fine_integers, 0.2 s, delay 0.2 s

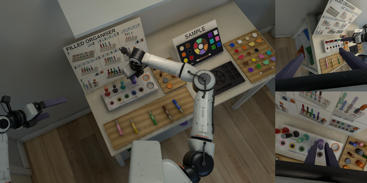R 567 -347 103, 12 0 -99, -5 -100 0, 25. L 607 65 262, 9 -66 -74, -21 -74 64, 128. Base. Camera 105 -12 1284, 30 -23 -92, -62 -78 -1
56706,-34721,10284,31345,-738,1950,2505,60716,6476,26194,24075,-2106,2053,12800,0,0,0

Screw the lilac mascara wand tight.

56898,-34716,10378,31398,672,10,5,60698,6487,26190,24065,-2111,2046,12800,0,0,0
